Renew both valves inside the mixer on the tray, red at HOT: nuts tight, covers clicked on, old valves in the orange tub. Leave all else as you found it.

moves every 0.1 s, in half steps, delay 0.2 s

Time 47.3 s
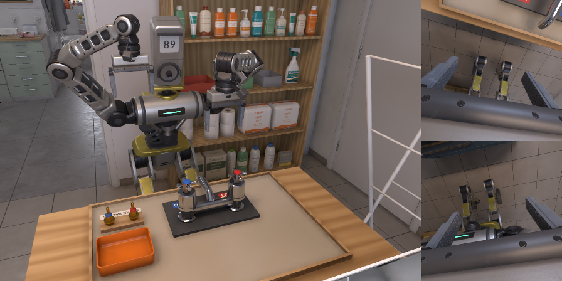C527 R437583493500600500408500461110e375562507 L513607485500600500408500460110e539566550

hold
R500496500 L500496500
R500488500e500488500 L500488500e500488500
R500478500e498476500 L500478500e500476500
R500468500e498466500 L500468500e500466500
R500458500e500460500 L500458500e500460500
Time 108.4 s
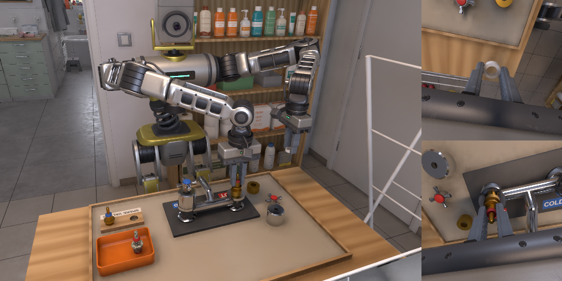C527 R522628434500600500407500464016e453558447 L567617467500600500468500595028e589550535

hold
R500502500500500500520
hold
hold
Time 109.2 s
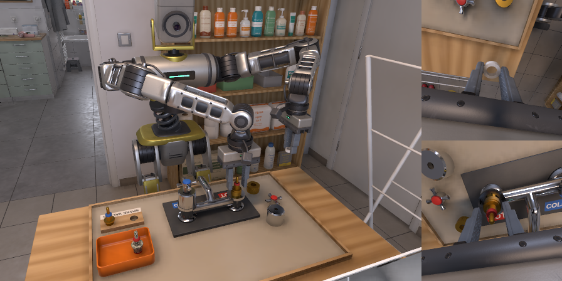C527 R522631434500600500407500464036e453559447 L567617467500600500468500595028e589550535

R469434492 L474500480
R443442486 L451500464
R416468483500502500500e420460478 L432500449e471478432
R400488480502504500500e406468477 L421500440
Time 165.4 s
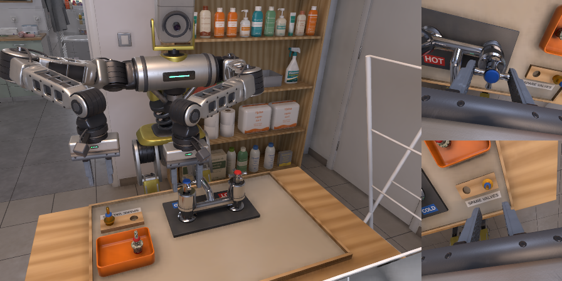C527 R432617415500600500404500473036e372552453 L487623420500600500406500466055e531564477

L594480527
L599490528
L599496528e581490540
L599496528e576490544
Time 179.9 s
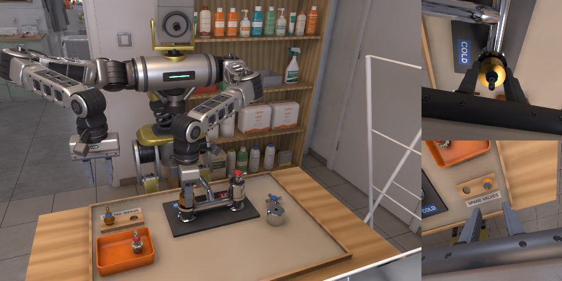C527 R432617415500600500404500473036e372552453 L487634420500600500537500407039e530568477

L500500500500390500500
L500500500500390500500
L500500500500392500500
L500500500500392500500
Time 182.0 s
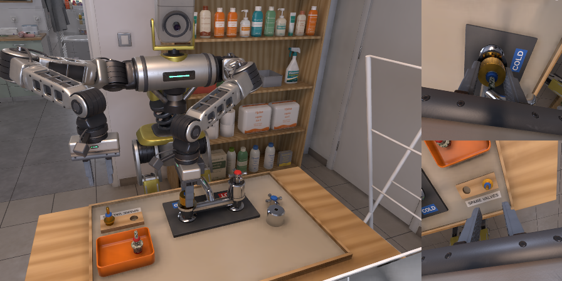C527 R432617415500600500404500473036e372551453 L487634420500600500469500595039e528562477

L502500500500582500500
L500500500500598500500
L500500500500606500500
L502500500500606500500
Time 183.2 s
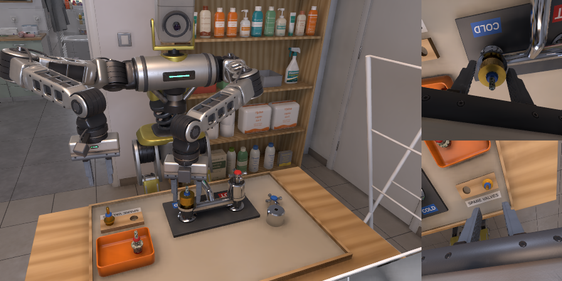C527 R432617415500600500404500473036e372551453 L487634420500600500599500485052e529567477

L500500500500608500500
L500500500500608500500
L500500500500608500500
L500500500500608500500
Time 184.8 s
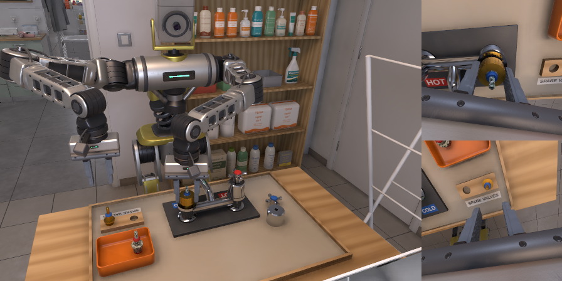C527 R432617415500600500404500473036e372551453 L487634420500600500400500495040e531571477

L500500500500418500500
Re500500500 L500500500500402500500e496490500
L500500500500394500500
L500500500500392500500
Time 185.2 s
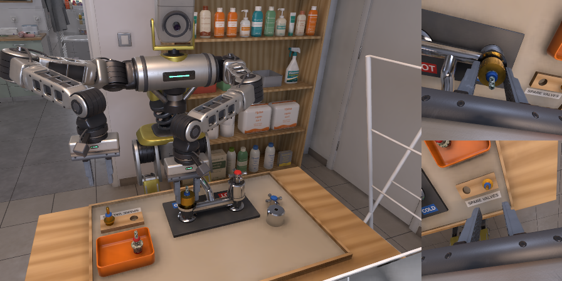C527 R432617415500600500404500473036e372551453 L487634420500600500410500457040e531570477

L500500500500392500500
L500500500500392500500
L500500500500392500500
L500500500500392500500
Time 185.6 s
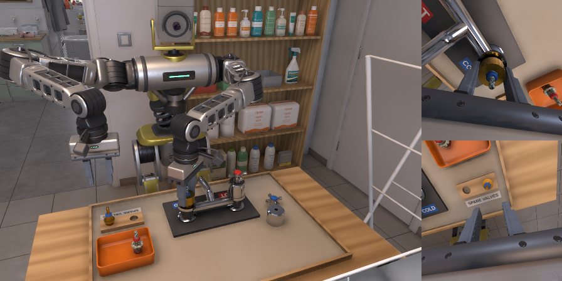C527 R432617415500600500404500473036e372551453 L487634420500600500468500405040e530569477

L500500500500392500500
L500500500500392500500
L500500500500392500500
L500500500500392500500
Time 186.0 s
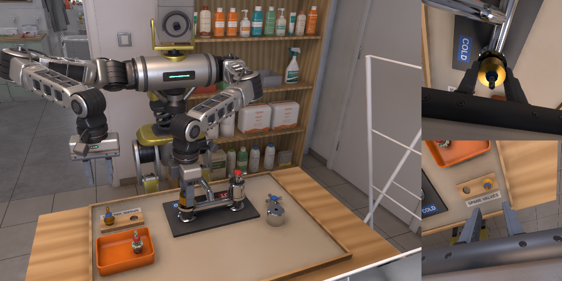C527 R432617415500600500404500473036e372551453 L487634420500600500548500412040e530568477

L500500500500392500500e498488502
L500500500500392500500
L500500500500392500500
L500500500500392500500
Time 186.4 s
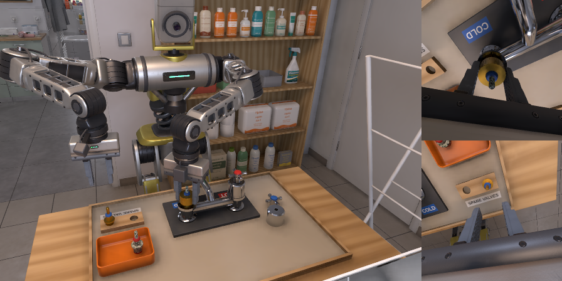C527 R432617415500600500404500473036e372552453 L487634420500600500597500474040e529567477

L500500500500392500500
L500500500500392500500
L500500500500392500500
L500500500500392500500
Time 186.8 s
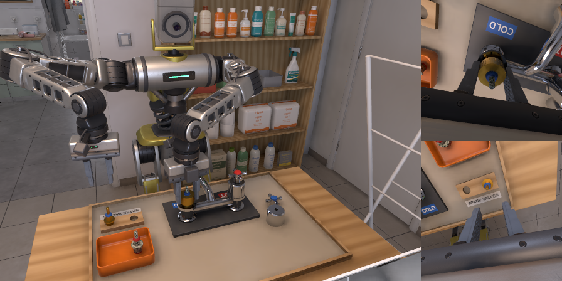C527 R432617415500600500404500473036e372552453 L487634420500600500585500553040e529565477

L498500500500392500500
L498500500500396500500
L498500500500412500500
L498500500500432500500
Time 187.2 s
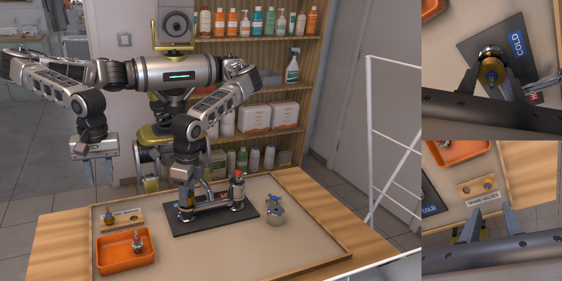C527 R432617415500600500404500473036e372552453 L487634420500600500520500598040e528563477

L500500500500462500500
hold
hold
L498500500500502500512
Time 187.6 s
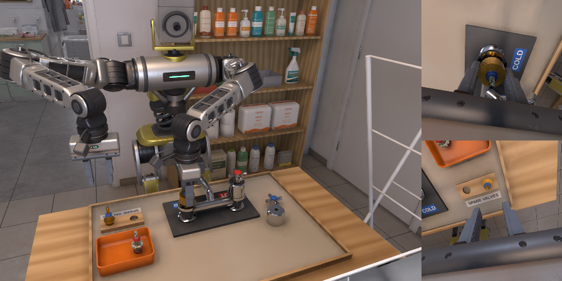C527 R432617415500600500404500473036e372552453 L487634420500600500469500595040e528562477

L498500500500508500500
L500500500500532500500
L502500500500558500500
L502500500500580500500
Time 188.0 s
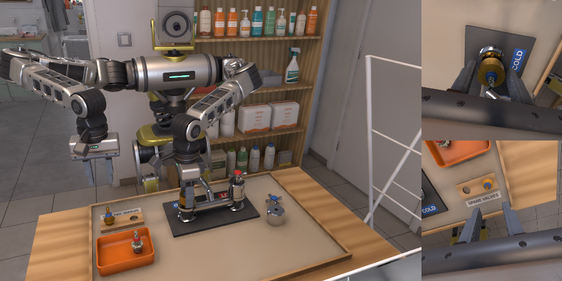C527 R432617415500600500404500473036e372552453 L487634420500600500471500596052e528562477

L500500500500598500500
L500500500500606500500
L500500500500608500500
L502500500500608500500
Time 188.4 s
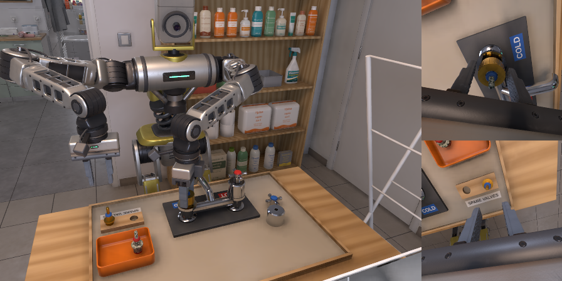C527 R432617415500600500404500473036e372552453 L487634420500600500518500598052e529564477

L500500498498608500500
L500502500498608500500
L500502500500608500500
L500500500500608500500
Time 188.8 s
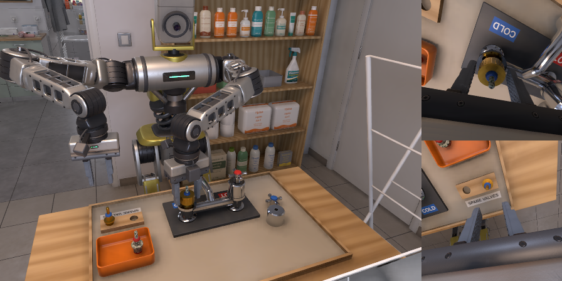C527 R432617415500600500404500473036e372552453 L487634420500600500589500545052e529566477

L500500500500608500500
L500500500500608500500
L500500500500606500500
L500500500500606500500
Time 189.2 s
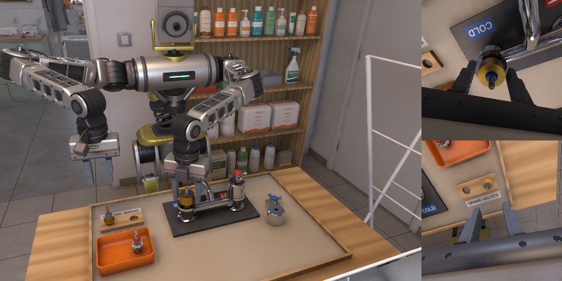C527 R432617415500600500404500473036e372552453 L487634420500600500594500466052e530567477

L500500500500608500500e498500498
L500500500500608500500
L498500500500608500500
L500500500500608500500
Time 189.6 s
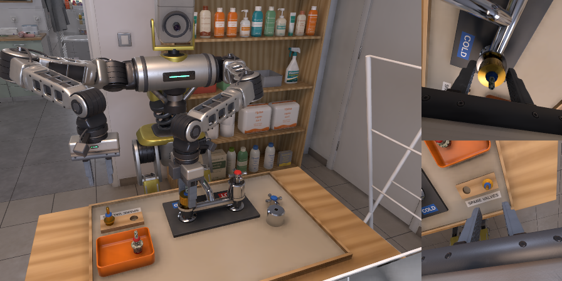C527 R432617415500600500404500473036e372551453 L487634420500600500540500408052e530568477

L500500500500608500500
L500500500500608500500
L500500500500608500500
L500500500500608500500
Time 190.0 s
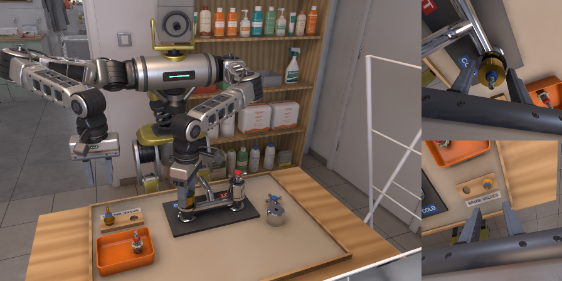C527 R432617415500600500404500473036e372551453 L487634420500600500470500405052e530569477

L500500500500604500500
L500500500500588500500
L500500500500566500460
L500500500500536500460
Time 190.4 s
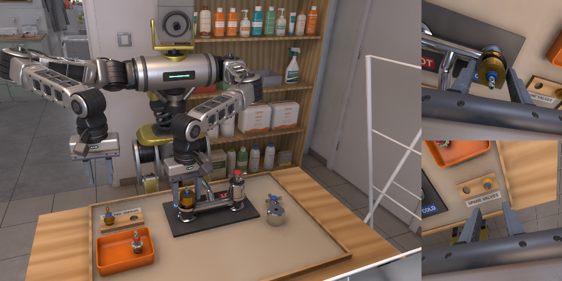C527 R432617415500600500404500473036e372551453 L487634420500600500406500465052e531570477

L500500500500504500460
L500500500500470500490
L500500500500442500490
L500500500500418500490
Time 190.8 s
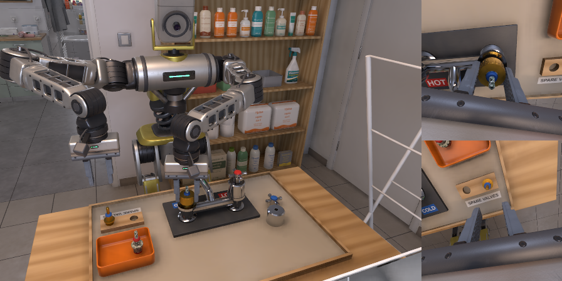C527 R432617415500600500404500473036e372551453 L487634420500600500400500495040e531570477

L500500500500402500500
L500500500500394500500
L500500500500392500500
L500500500500392500500e498492500
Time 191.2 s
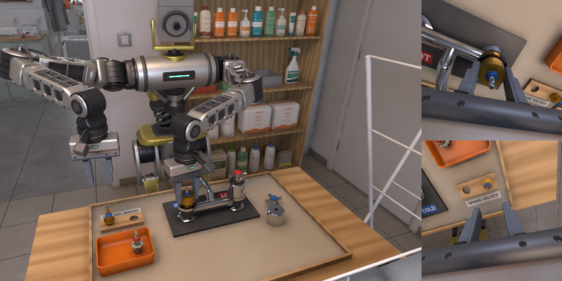C527 R432617415500600500404500473036e372551453 L487634420500600500419500441040e531570477

L500500500500392500500
L500500500500392500500
L500500500500392500500
L500500500500392500500
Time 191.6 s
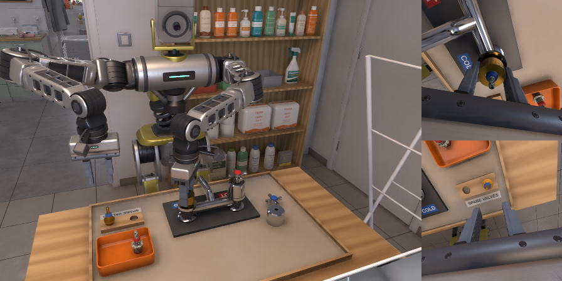C527 R432617415500600500404500473036e372552453 L487634420500600500478500402040e530569477

L500500500500392500500
L500500500500392500500
L500500500500392500500
L500500500500392500500e496488500
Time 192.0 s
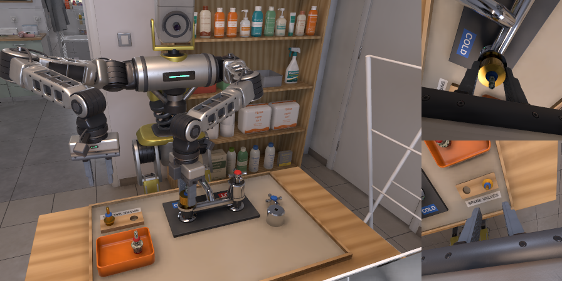C527 R432617415500600500404500473036e372552453 L487634420500600500556500417040e530568477

L500500500500392500500
L500500500500392500500
L500500500500392500500
L500500500500392500500
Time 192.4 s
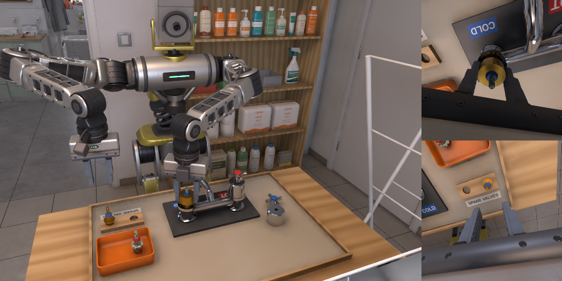C527 R432617415500600500404500473036e372552453 L487634420500600500600500494040e529566477

L500500500500392500500
L500500500500392500500
L500500500500392500500
L500500500500392500500
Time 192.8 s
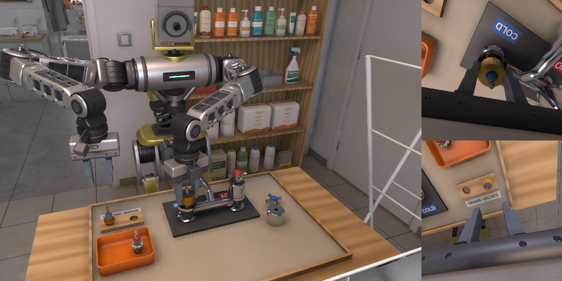C527 R432617415500600500404500473036e372552453 L487634420500600500573500569040e529565477

L500500500500396500500
L500500500500412500500
L500500500500432500500
L500500500500462500500
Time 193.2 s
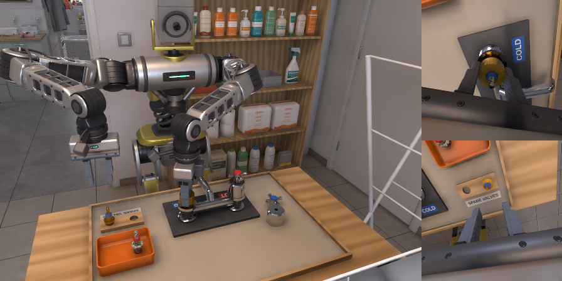C527 R432617415500600500404500473036e372552453 L487634420500600500501500600040e528563477

hold
L500500500500498500500
hold
L500500500500500500512
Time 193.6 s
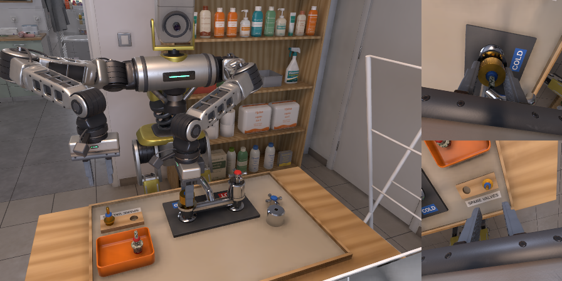C527 R432617415500600500404500473036e372552453 L487634420500600500469500595040e528562477

L500500500500502500500
L500500500500508500500
L500500500500530500500
L500500500500556500500
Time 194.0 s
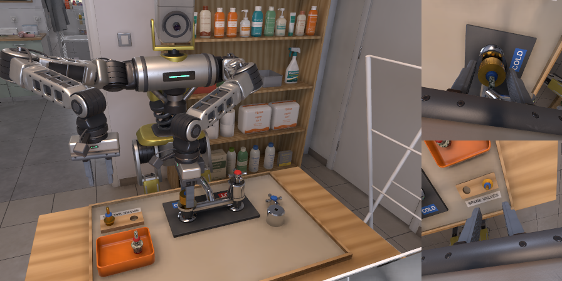C527 R432617415500600500404500473036e372552453 L487634420500600500469500595052e528562477

L500500500500582500500
L500500500500598500500
L500500500500604500500
L500500500500606500500
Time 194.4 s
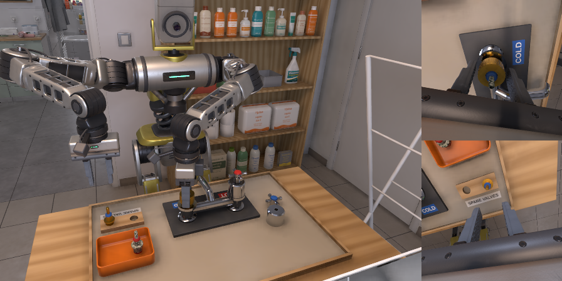C527 R432617415500600500404500473036e372552453 L487634420500600500509500600052e528563477

L500500500500608500500
L500500498500608500500
L500500500500606500500
L500500500500606500500
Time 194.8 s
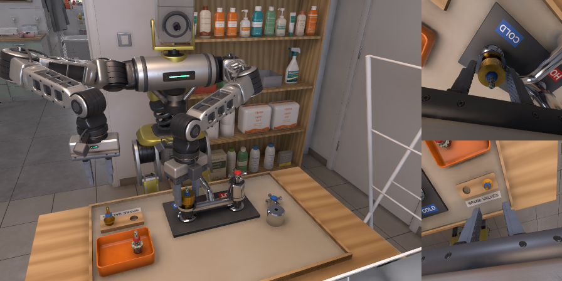C527 R432617415500600500404500473036e372552453 L487633420500600500578500563052e529565477

L502500500500608500500
L500500500500608500500
L500500500500608502500
L500502500500606502500
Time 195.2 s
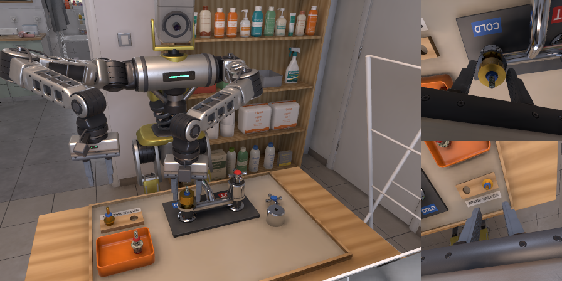C527 R432617415500600500404500473036e372552453 L487634420500600500600500497052e529567477

L500502500500606500500
L498500500500608500500
L498498500500608500500
L500500500498608500500e502496500
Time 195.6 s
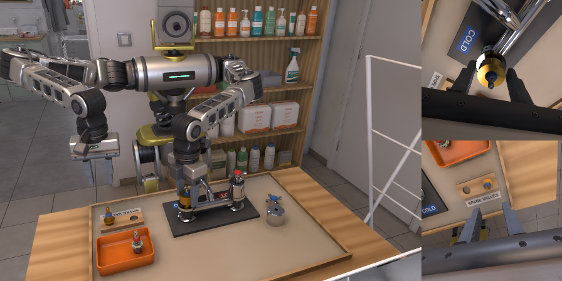C527 R432617415500600500404500473036e372552453 L487634420500600500559500419052e530568477

L500500500500606500500
L502500500500606500500
L500500500500608500500
L500500500500608500500
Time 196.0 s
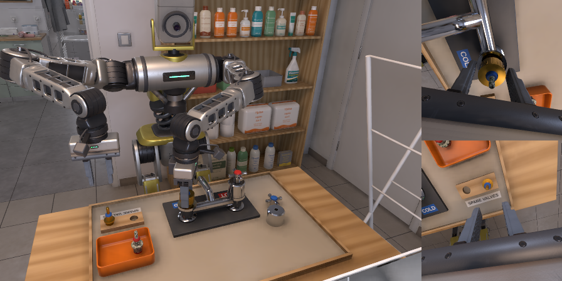C527 R432617415500600500404500473036e372552453 L487634420500600500492500400052e530568477

L498500500500606500500
L500500500500602500500
L502500500500586500500
L500500500500566500460
